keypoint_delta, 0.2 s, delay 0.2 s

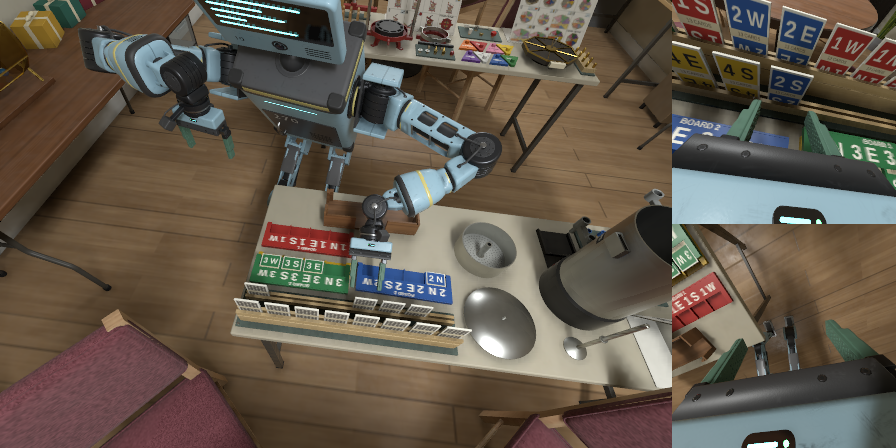R -304 590 637, 0 100 0, -95 0 30, 110. L 130 764 325, -9 51 -86, -99 0 11, 62. Base. Camera 833, 5 83 56, 100 -6 0

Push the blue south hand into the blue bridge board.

R500500500 L499505494501498500501498500
